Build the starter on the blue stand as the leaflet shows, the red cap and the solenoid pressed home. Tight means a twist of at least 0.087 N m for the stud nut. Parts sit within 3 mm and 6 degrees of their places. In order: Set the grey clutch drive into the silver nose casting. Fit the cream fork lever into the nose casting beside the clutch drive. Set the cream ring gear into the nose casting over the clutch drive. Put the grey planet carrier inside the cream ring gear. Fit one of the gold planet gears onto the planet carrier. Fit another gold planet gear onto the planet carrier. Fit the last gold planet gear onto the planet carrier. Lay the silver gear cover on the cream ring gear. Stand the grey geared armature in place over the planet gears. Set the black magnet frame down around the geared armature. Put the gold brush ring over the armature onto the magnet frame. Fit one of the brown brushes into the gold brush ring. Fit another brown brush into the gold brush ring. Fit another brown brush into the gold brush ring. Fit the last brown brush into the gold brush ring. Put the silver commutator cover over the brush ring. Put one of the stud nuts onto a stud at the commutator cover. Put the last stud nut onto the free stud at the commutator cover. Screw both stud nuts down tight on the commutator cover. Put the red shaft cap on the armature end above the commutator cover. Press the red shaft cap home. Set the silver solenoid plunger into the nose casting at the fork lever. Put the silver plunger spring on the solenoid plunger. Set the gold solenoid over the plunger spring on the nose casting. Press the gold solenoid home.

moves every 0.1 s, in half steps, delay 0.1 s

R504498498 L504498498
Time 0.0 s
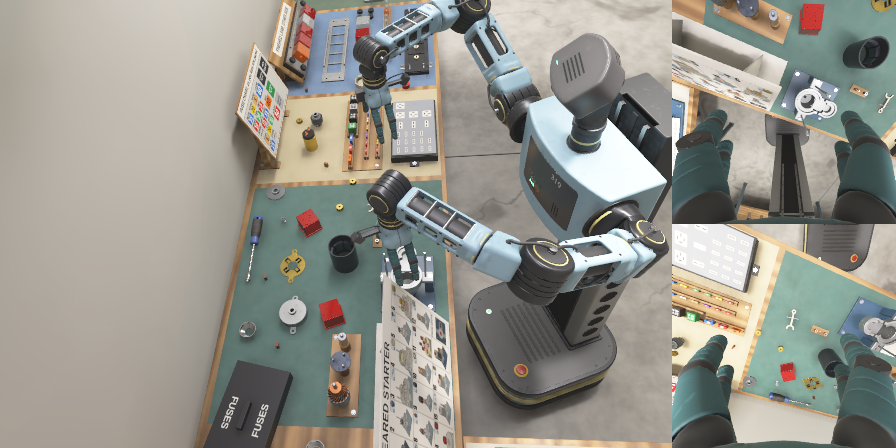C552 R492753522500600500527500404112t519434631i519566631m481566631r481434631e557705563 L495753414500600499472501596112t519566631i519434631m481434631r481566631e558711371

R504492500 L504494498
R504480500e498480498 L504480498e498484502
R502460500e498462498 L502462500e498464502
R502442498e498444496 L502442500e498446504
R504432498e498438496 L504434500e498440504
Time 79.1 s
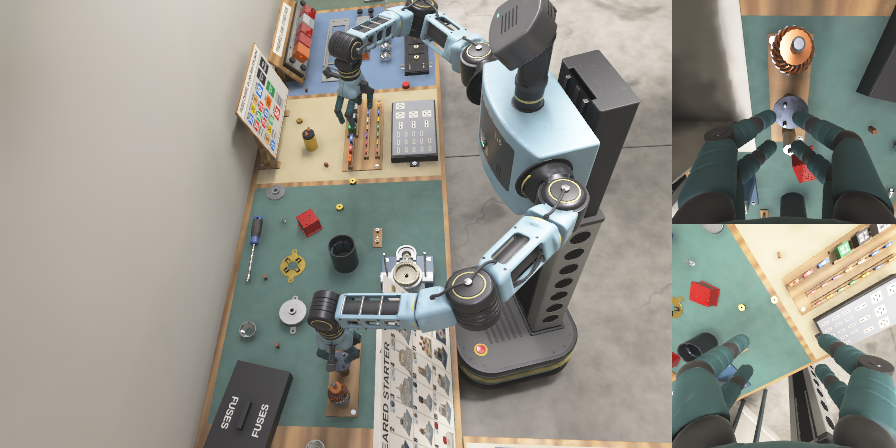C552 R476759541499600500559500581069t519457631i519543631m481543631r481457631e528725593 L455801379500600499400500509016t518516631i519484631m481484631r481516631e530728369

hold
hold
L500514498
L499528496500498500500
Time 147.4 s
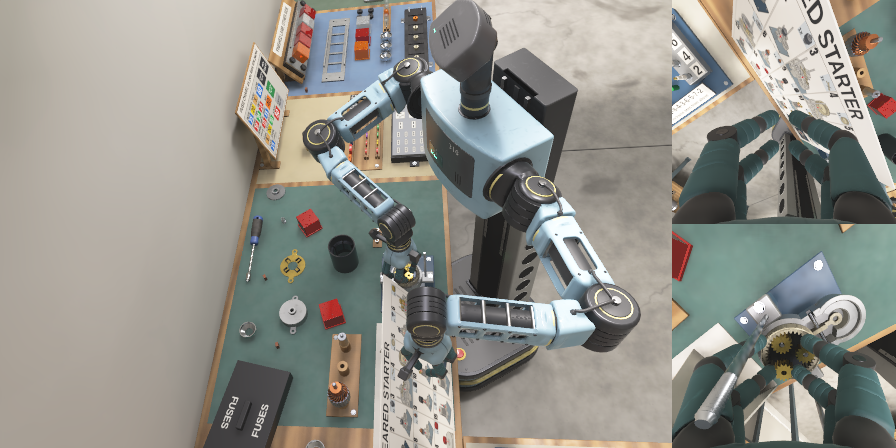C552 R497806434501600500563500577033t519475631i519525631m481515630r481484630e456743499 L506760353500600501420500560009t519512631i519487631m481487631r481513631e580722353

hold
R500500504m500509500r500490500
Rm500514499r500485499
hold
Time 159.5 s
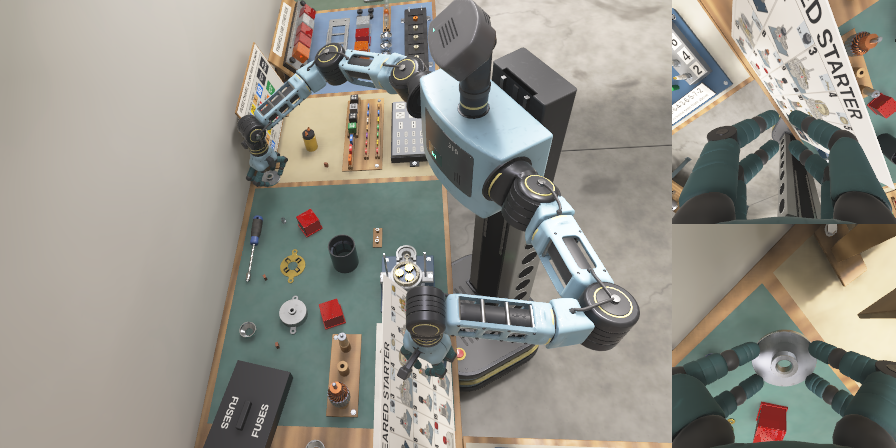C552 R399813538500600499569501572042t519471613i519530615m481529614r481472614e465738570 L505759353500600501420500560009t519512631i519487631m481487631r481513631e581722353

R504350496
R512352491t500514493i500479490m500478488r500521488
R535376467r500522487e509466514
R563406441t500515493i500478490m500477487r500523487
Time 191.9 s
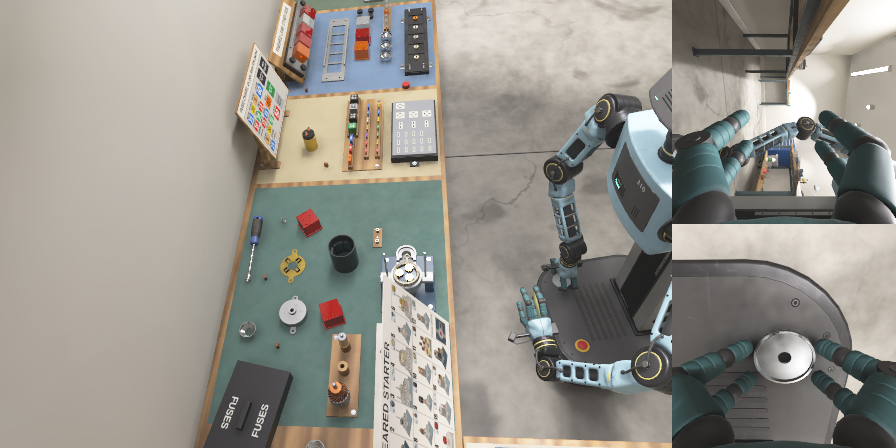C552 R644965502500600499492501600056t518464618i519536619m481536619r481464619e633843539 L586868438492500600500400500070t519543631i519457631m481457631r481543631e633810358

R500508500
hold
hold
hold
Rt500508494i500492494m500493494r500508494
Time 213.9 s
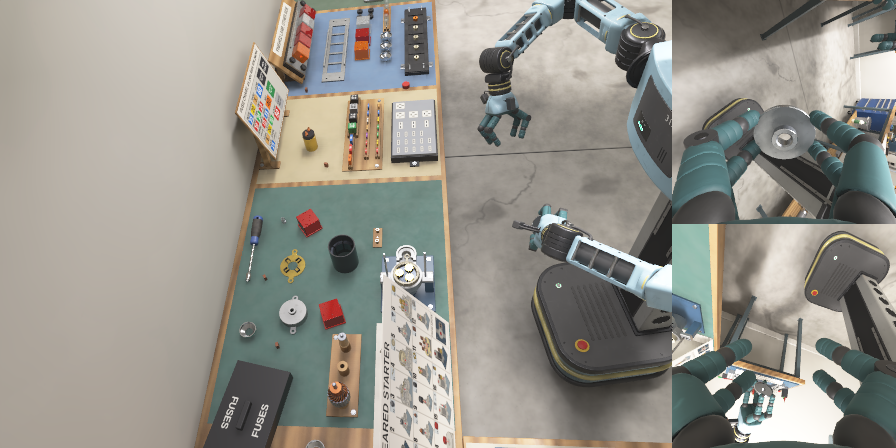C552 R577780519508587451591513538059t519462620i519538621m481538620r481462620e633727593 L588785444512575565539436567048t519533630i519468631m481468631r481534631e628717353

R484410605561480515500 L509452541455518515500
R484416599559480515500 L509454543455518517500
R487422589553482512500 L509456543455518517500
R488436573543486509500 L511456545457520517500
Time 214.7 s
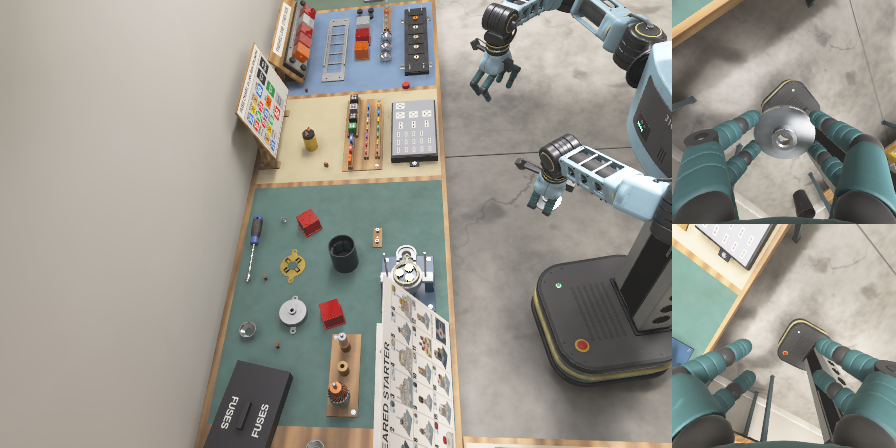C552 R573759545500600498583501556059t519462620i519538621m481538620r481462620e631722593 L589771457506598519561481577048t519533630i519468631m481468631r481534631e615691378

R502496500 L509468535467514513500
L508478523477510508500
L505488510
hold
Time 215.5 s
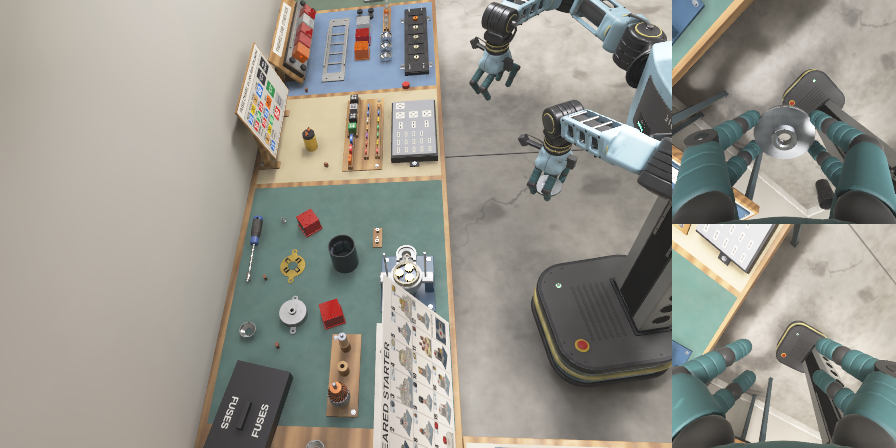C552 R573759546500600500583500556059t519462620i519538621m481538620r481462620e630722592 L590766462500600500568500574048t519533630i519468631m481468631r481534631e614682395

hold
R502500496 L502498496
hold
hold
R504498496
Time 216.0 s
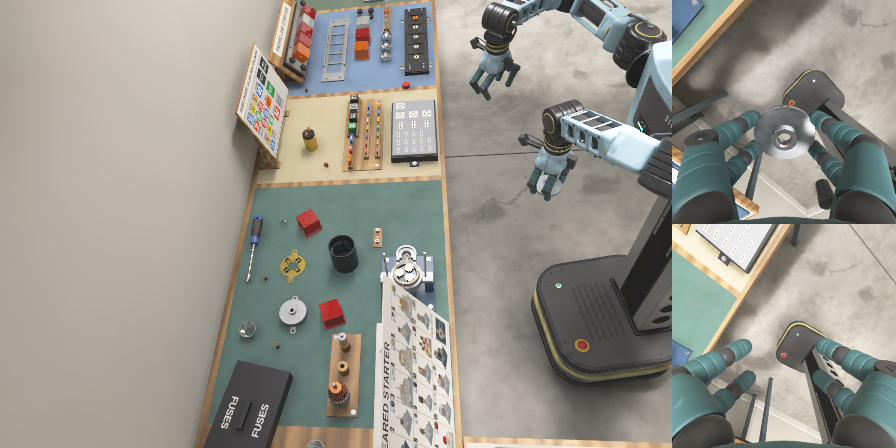C552 R573759546500600500583500556059t519462620i519538621m481538620r481462620e630722592 L590766462500600500568500574048t519533630i519468631m481468631r481534631e614682395

hold
hold
R502498498
B502500500
B507501501
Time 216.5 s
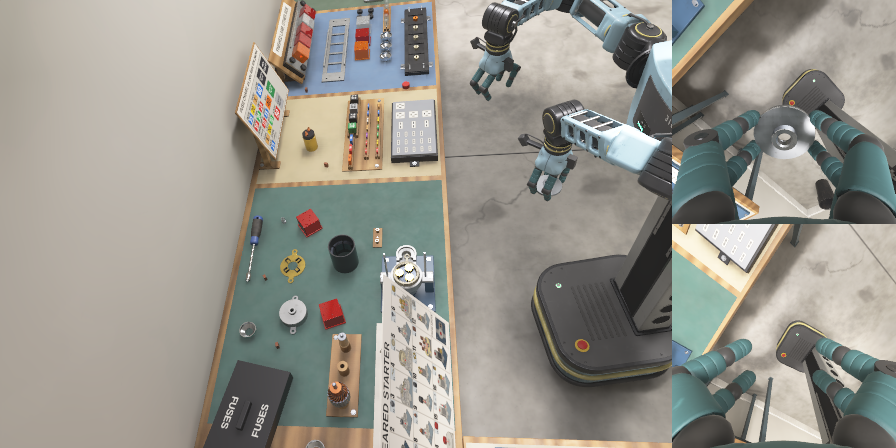C552 R573759545500600500583500556059t519462620i519538621m481538620r481462620e630722592 L590766462500600500568500574048t519533630i519468631m481468631r481534631e614682395

B514501502
B522502503
B530502504
B537503505
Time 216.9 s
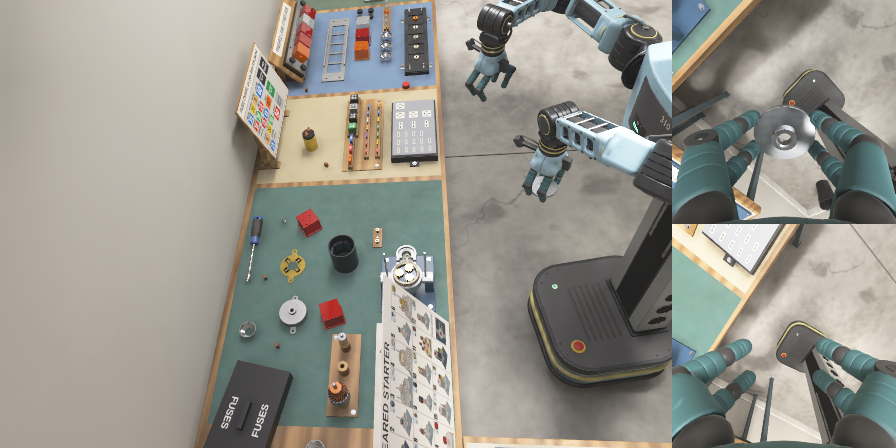C552 R568759544500600500582500557059t519462620i519538621m481538620r481462620e625722591 L586766461500600500567500574048t519533630i519468631m481468631r481534631e609682394

B543504506
B548504507
B552504507
B556505508
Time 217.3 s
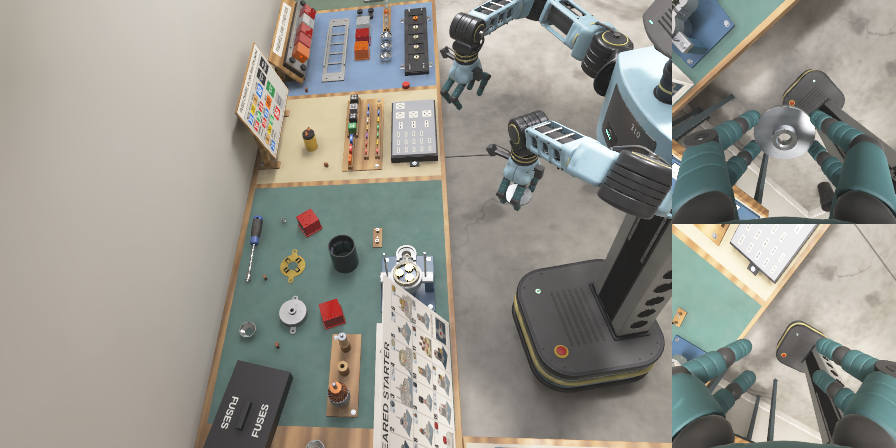C552 R550759540500600500581500558059t519462620i519538621m481538620r481462620e606722587 L569766457500600500566500575048t519533630i519468631m481468631r481534631e594682390

B559506508
B560505508
L502500496 B560505508
B560505508
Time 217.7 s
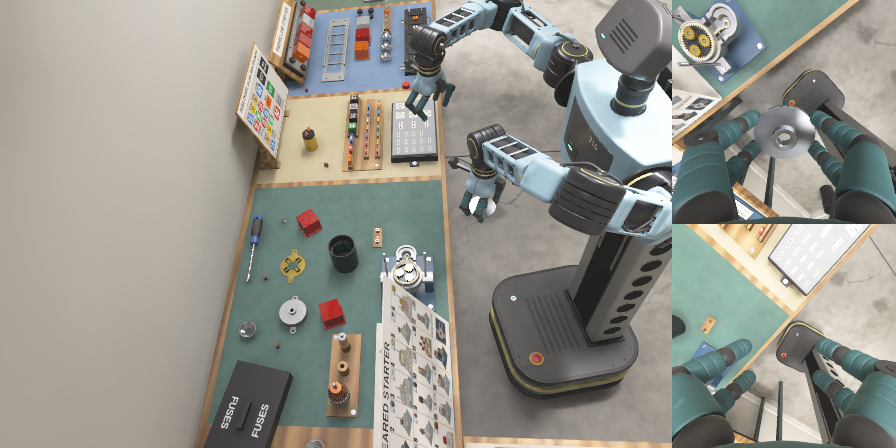C552 R524759533501600500580500560059t519462620i519538621m481538620r481462620e580722582 L546766450500600500564499577048t519533630i519468631m481468631r481534631e572682384

B559505508
B556505508
B552505508
B547504507
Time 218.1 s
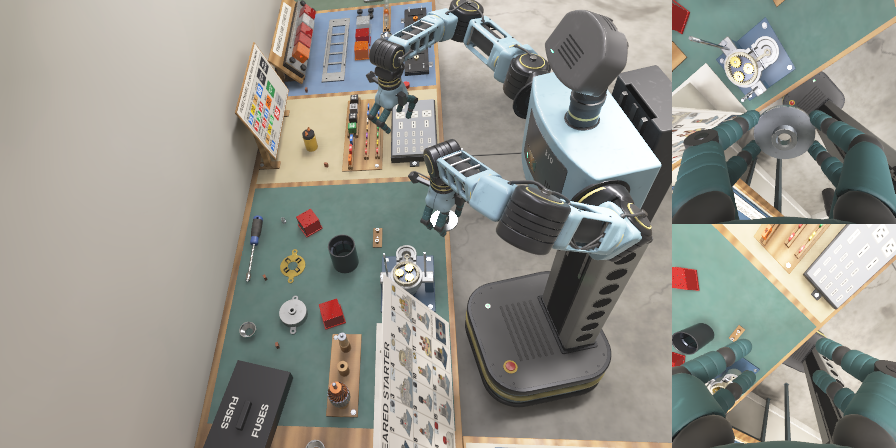C552 R496759524501600500578500562059t519462620i519538621m481538620r481462620e548722574 L519766442500600500562499578048t519533630i519468631m481468631r481534631e546682376

B542504506
B536503505
B529502504
B522501503
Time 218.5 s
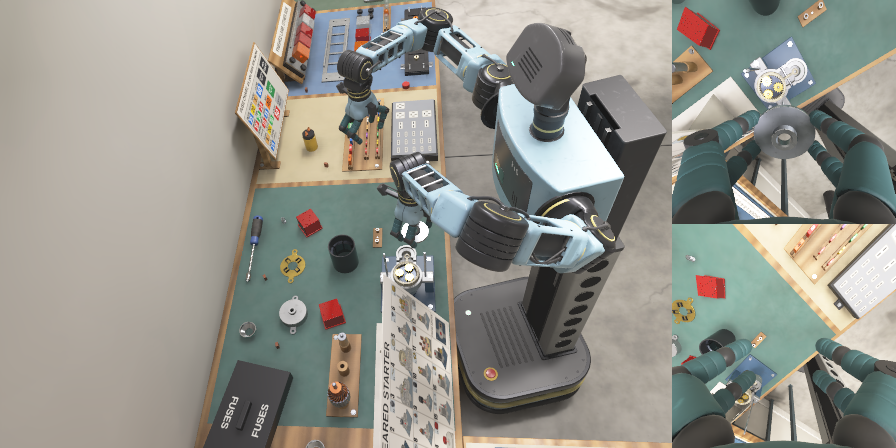C552 R479759518501600500577500563059t519462620i519538621m481538620r481462620e531722570 L504766437500600500561499579048t519533630i519468631m481468631r481534631e532682371

B514501502
hold
hold
hold
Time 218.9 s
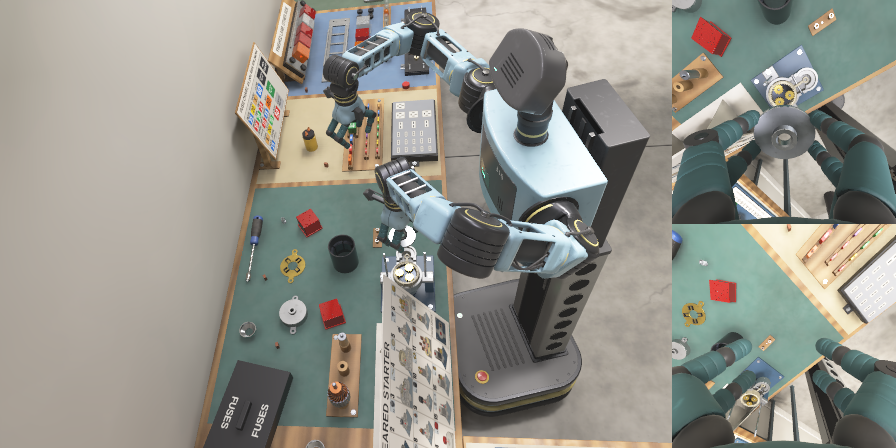C552 R473759517501600500577500564059t519462620i519538621m481538620r481462620e527722569 L499767435501600500561499580048t519533630i519468631m481468631r481534631e529682370

hold
hold
hold
hold
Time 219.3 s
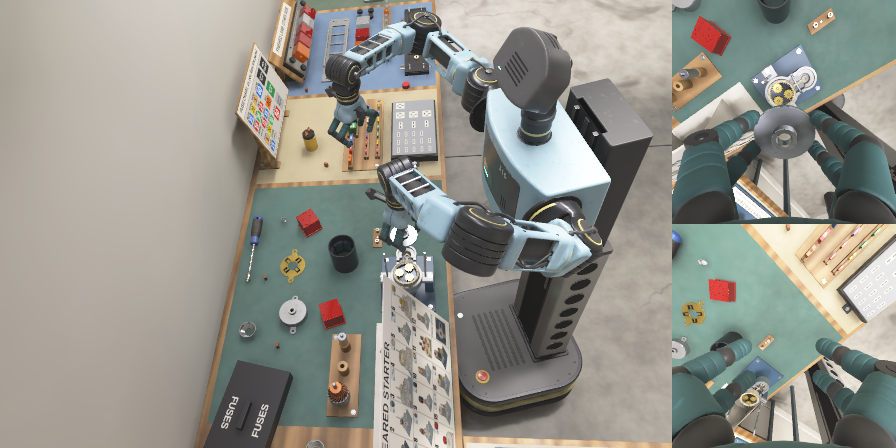C552 R474759517500600500577500564059t519462620i519538621m481538620r481462620e527722569 L499766435500600500561500580048t519533630i519468631m481468631r481534631e529682370

hold
hold
L502520498
L500546498
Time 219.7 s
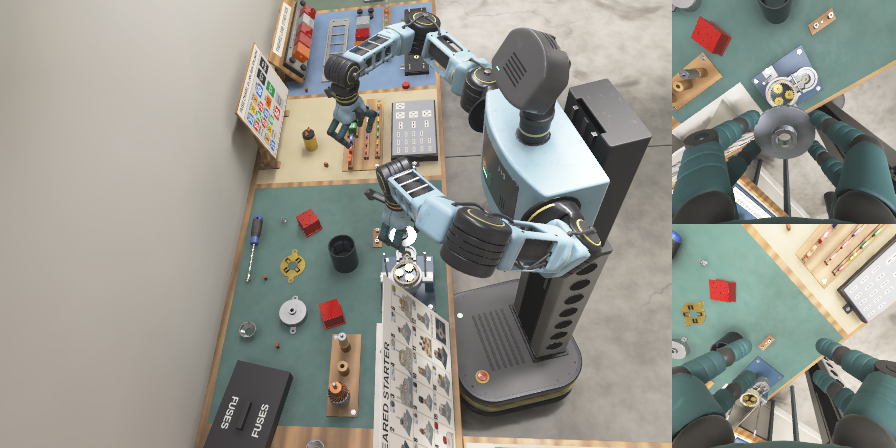C552 R474759517500600500577500564059t519462620i519538621m481538620r481462620e527722569 L499766435500600500561500580048t519533630i519468631m481468631r481534631e528682371

L501576496
L501598496500502500500
L503614496e460538532
L503622496
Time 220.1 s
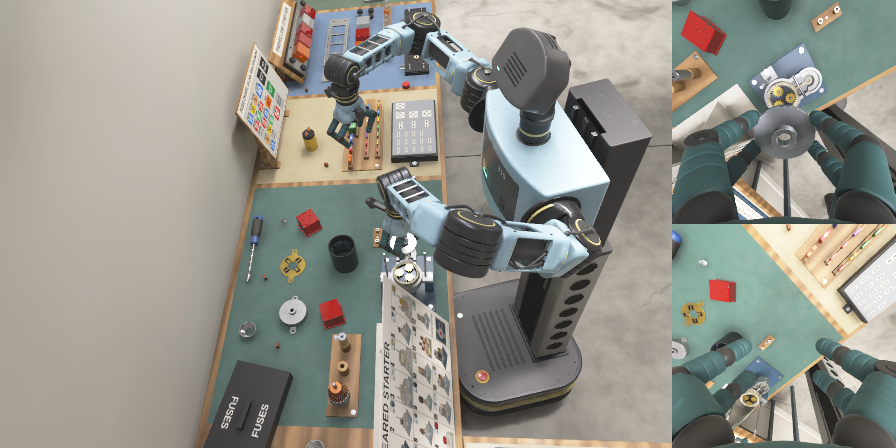C552 R474759517501600500577500564059t519462620i519538621m481538620r481462620e527722569 L499778435501600500561499579048t519533630i519468631m481468631r481534631e523687373

L503620496500502502500
L503610496
L503588496
L503566496
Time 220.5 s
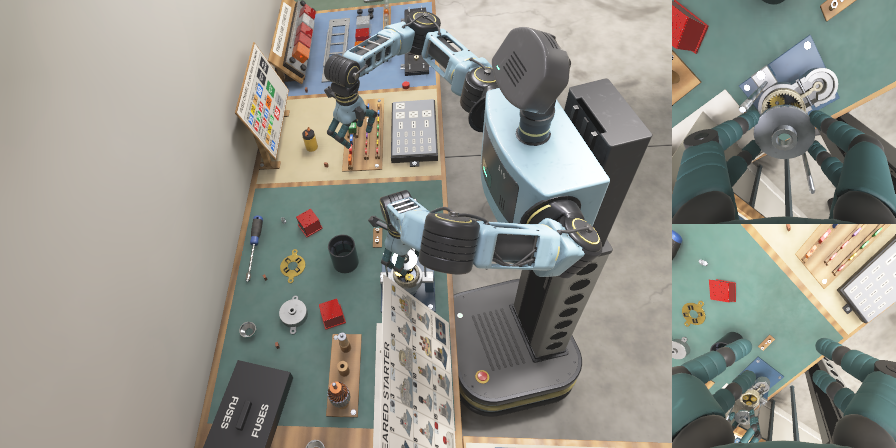C552 R474759517500600500577500564059t519462620i519538621m481538620r481462620e527722569 L499795435501600500562500579048t519533630i519468631m481468631r481534631e518693378

L503540496
hold
hold
hold
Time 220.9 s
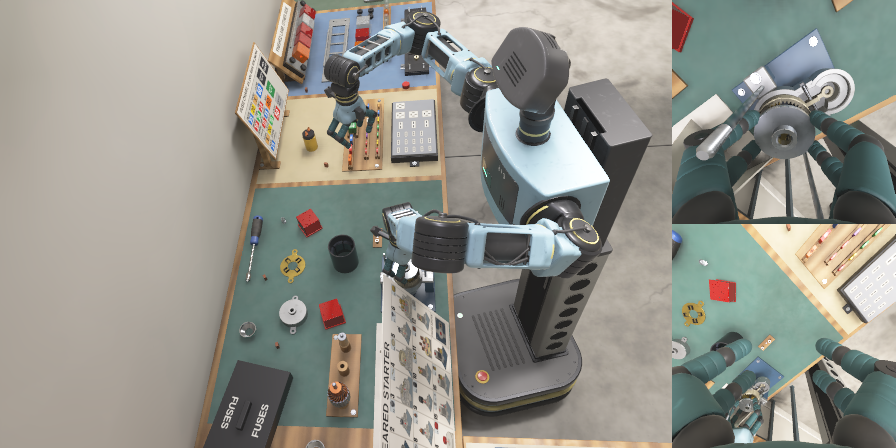C552 R474759517500600500577500564059t519462620i519538621m481538620r481462620e527722569 L499804435500600500562500579048t519533630i519468631m481468631r481534631e516697381

hold
hold
L502502498
L504504501
L504508501
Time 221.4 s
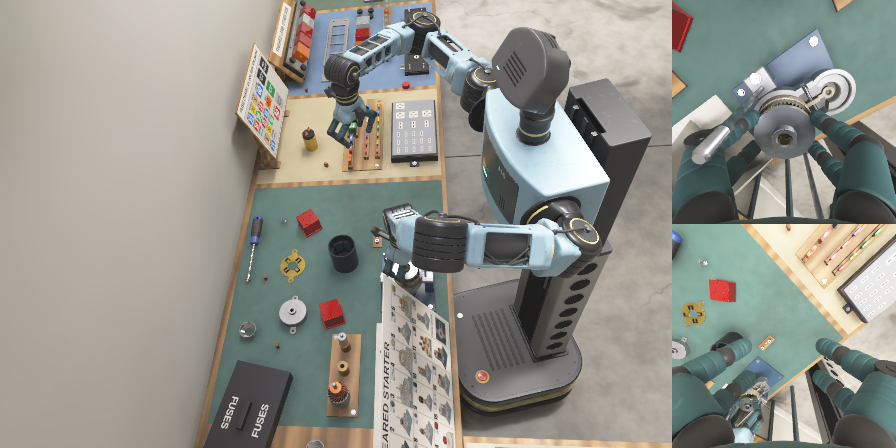C552 R474759517501600500577500564059t519462620i519538621m481538620r481462620e527722569 L499804434500600500562500579048t519533630i519468631m481468631r481534631e516697381

L504510501
L502510498500502500500
L502510498
L502510498
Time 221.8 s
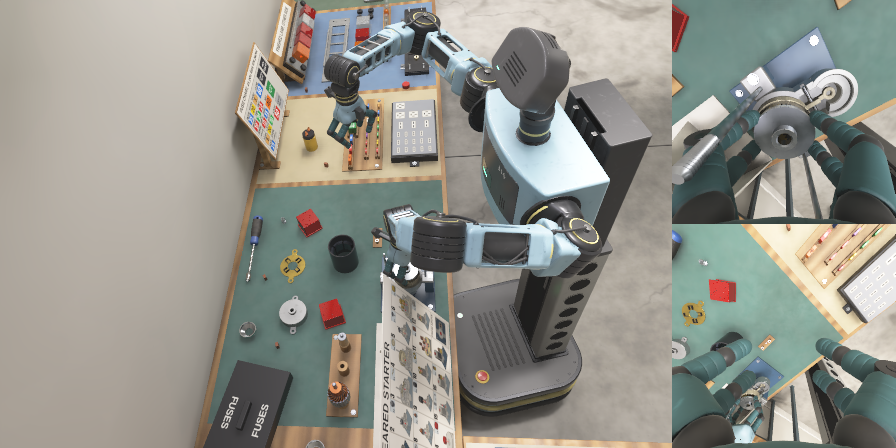C552 R474759517501600500577500564059t519462620i519538621m481538620r481462620e527722569 L499806435500600500562500578048t519533630i519468631m481468631r481534631e515698382

L502510498
hold
hold
L502498498
hold
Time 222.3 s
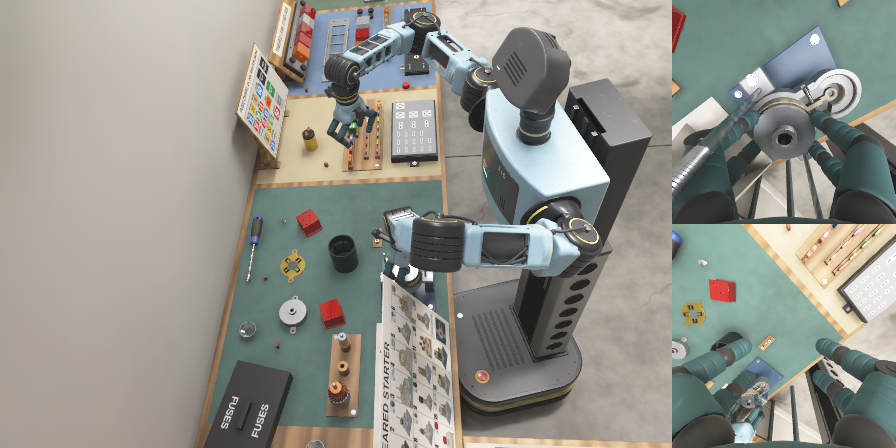C552 R474759517500600500577500564059t519462620i519538621m481538620r481462620e527722569 L499807435500600500562500578048t519533630i519468631m481468631r481534631e515699382

hold
L502500498
hold
hold
Lt499487498i501520495m501522494r501478495
Lt500494499i500510498m500511498r500489498
Lt500501500i500499500m500499500r500501500
Lt500502500i500498500m500498500r500502500
Lt500504500i500496500m500496500r500504500
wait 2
Li500498500m500498500r500501500
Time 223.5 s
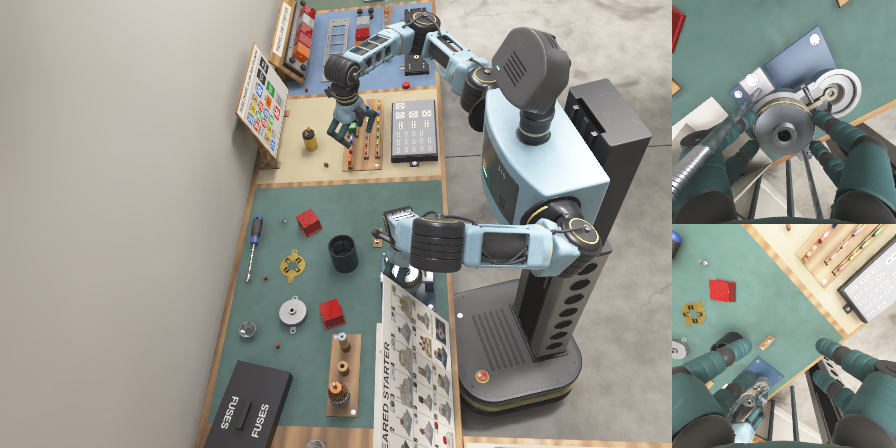C552 R474759517501600500577500564059t519462620i519538621m481538620r481462620e527722569 L499807435500600500562500578056t519536630i519465631m481464631r481537631e515699382

Li500498500
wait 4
L502488498
L502470498
L502440498
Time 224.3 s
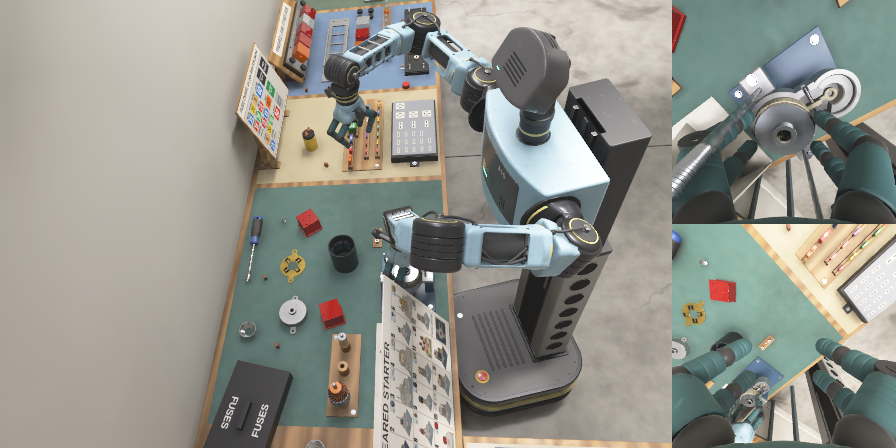C552 R474759517501600500577500564059t519462620i519538621m481538620r481462620e527722569 L499806435500600500562500578059t519537630i519463631m481462631r481538631e515699382

L502410498
L502386498
L504376499
L502384498500500500500
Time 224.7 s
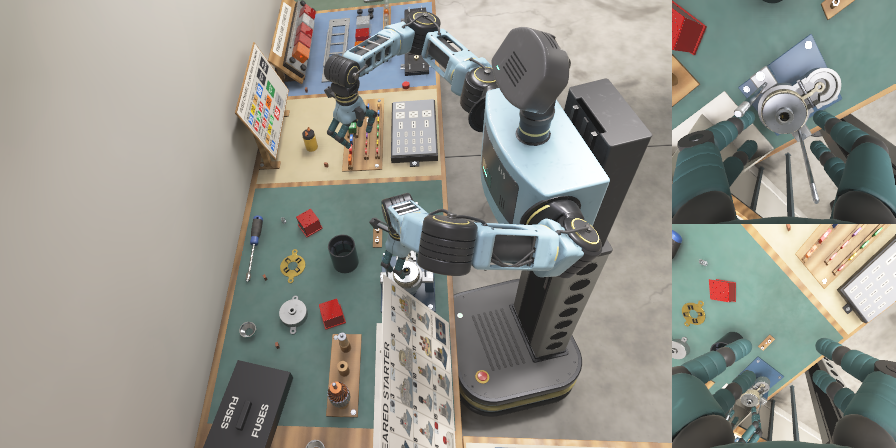C552 R474759517501600500577500564059t519462620i519538621m481538620r481462620e527722569 L499793435500600500562500578059t519537630i519463631m481462631r481538631e518693377

L502404498e532462477
L502434498
hold
hold
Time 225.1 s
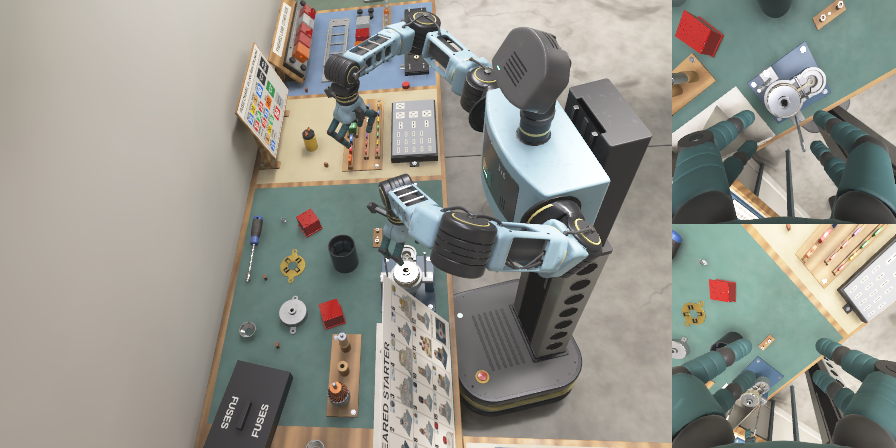C552 R474759517501600500577500564059t519462620i519538621m481538620r481462620e527722569 L499778435500600500562500578059t519537630i519462631m481462631r481538631e524686373

hold
hold
L503496496t500499500i500501500m500501500r500499500
L498476489t500496500i500506500m500506500r500494500
L491452480t500488499i500519498m500519498r500481498
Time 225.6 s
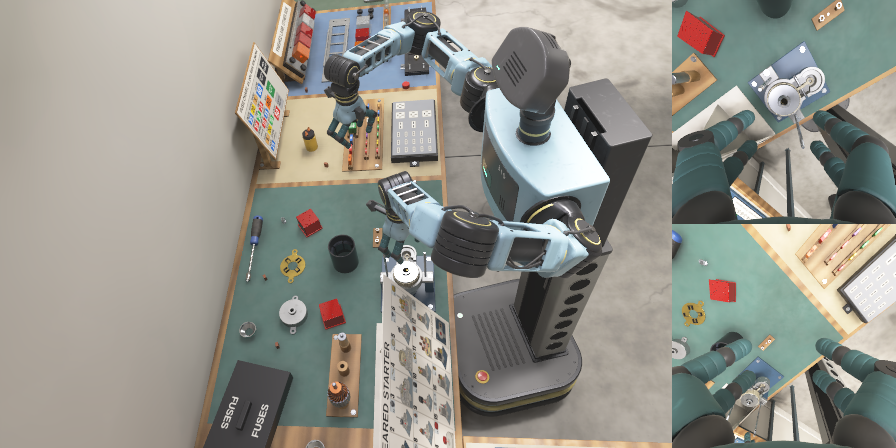C552 R474759517501600500577500564059t519462620i519538621m481538620r481462620e527722569 L499777435500600500562500578058t519537630i519463631m481462631r481538631e525685372

L480424464500498500500t500494500i500509499m500509499r500491499
L471406446t500502500i500497500m500497500r500503500
L458408426500496500500t500506501m500491501
L445424405i500492501e537500439
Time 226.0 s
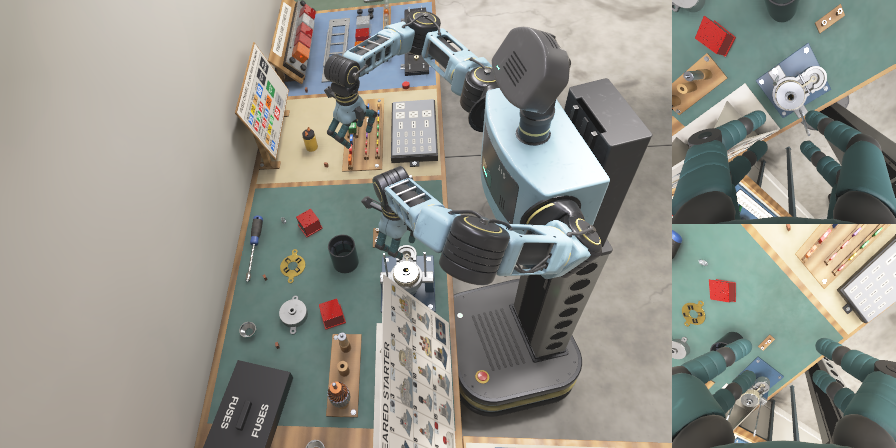C552 R474759517501600500577500564059t519462620i519538621m481538620r481462620e527722569 L496767430500600500562500579041t519530630i519473630m481473630r481528630e529684367

L436450390e530510442
L427474378498496500500
L424490373
L423498371498496502500
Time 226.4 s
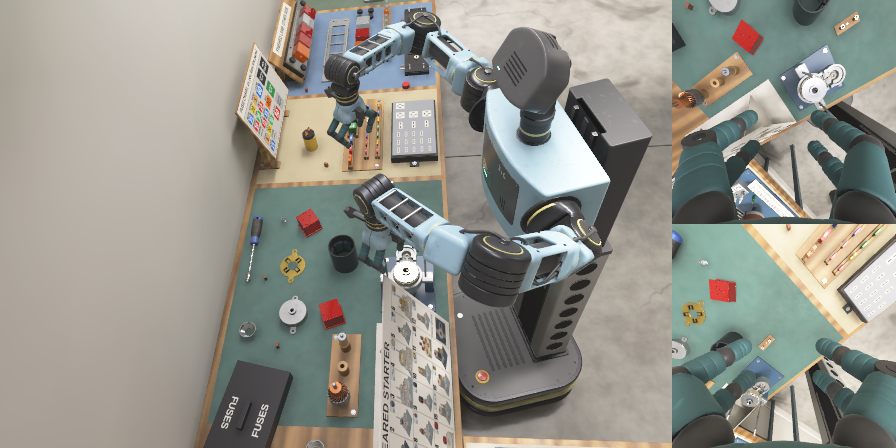C552 R474759517500600500577500564059t519462620i519538621m481538620r481462620e527722569 L486757415500600501561499579053t519535631i519465631m481465631r481535631e534685357

L423502371
L425506370498496502500e501530472
L424518373e492542474
L428534376e484552477
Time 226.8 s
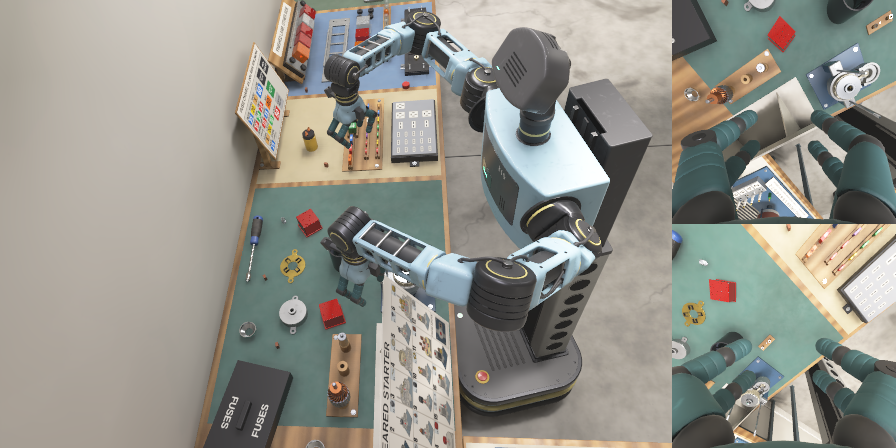C552 R474759517500600500577500564059t519462620i519538621m481538620r481462620e527722569 L474757395500600501559499581053t519535631i519465631m481465631r481535631e535690350

L432558385498496502500
L437580392
L442596401498496502500
L445602405e466576496
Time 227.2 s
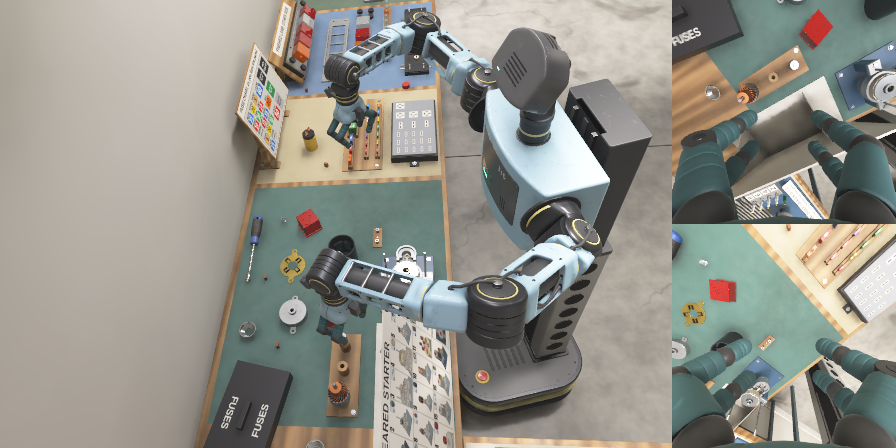C552 R474759517500600500577500564059t519462620i519538621m481538620r481462620e527722569 L463764377500600501558499582053t519535631i519465631m481465631r481535631e533698347

L451604417500496502500
L460602428
L471590446
L482570464
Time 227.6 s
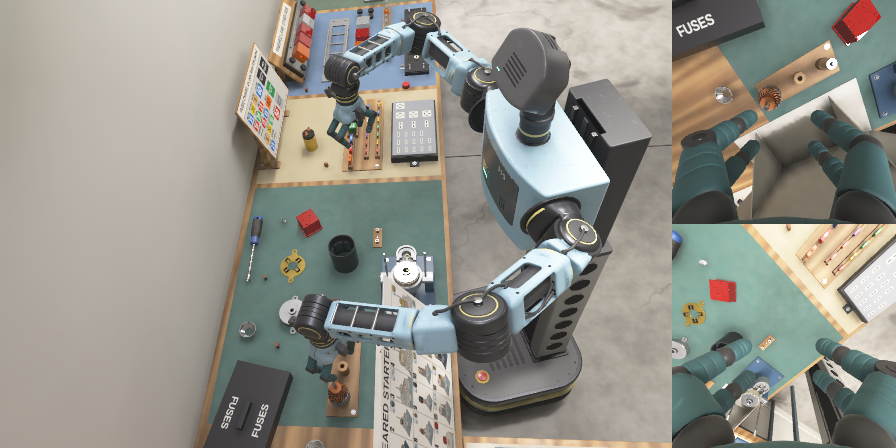C552 R474759517500600500577500564059t519462620i519538621m481538620r481462620e527722569 L454780363501600501556499583053t519535631i519465631m481465631r481535631e528709346

L491546480
L497524491498500502500
hold
hold
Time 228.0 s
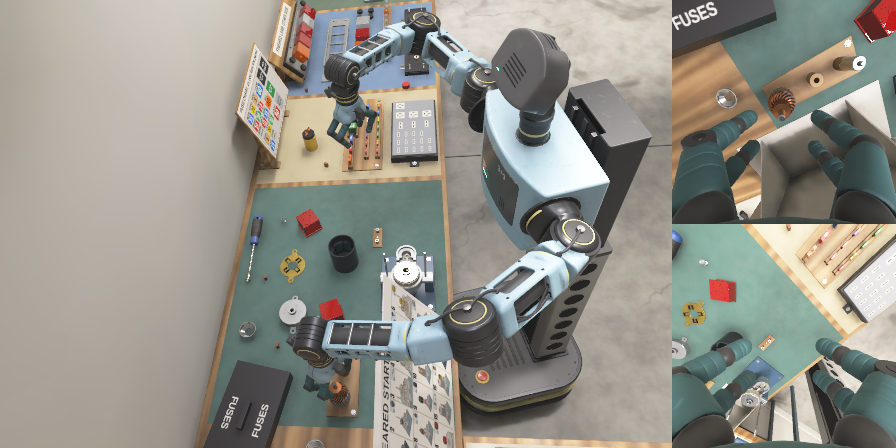C552 R474759517500600500577500564059t519462620i519538621m481538620r481462620e527722569 L452789359500600501556499583053t519535631i519465631m481465631r481535631e525715347

hold
L502512500
L502522500
L502522500
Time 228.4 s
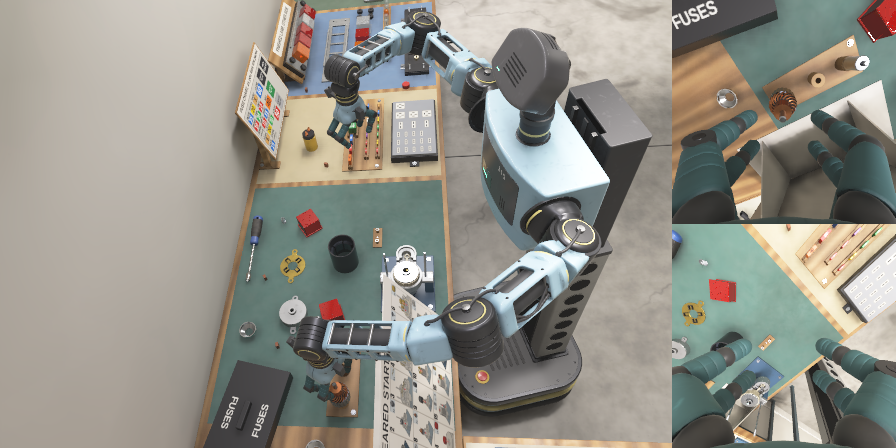C552 R474759517500600500577500564059t519462620i519538621m481538620r481462620e527722569 L452790359500600500556500583053t519535631i519465631m481465631r481535631e525715347

hold
hold
L504500501
L504500501
hold
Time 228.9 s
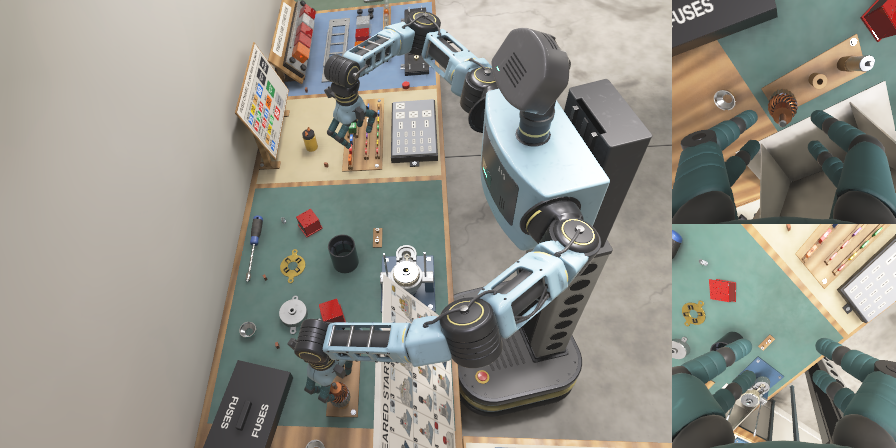C552 R474759517500600500577500564059t519462620i519538621m481538620r481462620e527722569 L451793359500600500556500583053t519535631i519465631m481465631r481535631e525716348

hold
L502512498
L503528496
L503546496
L503558496
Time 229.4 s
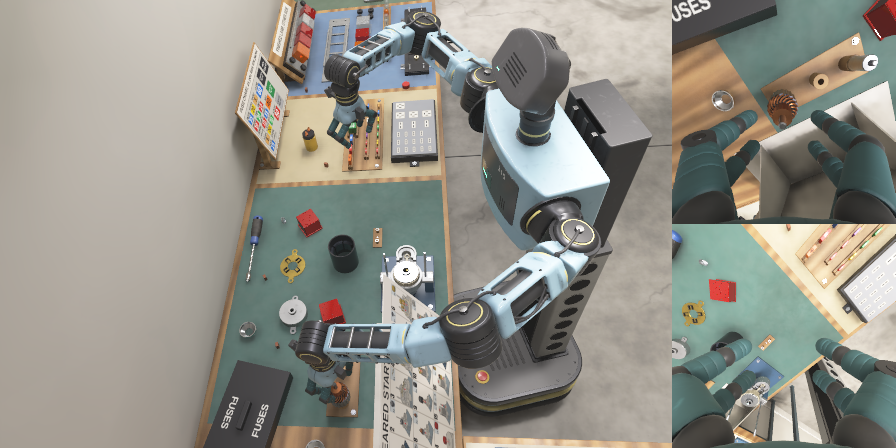C552 R474759517500600500577500564059t519462620i519538621m481538620r481462620e527722569 L452795359500600500556500583053t519535631i519465631m481465631r481535631e525717348

L502568498
L502570498
L502568498
L502562498
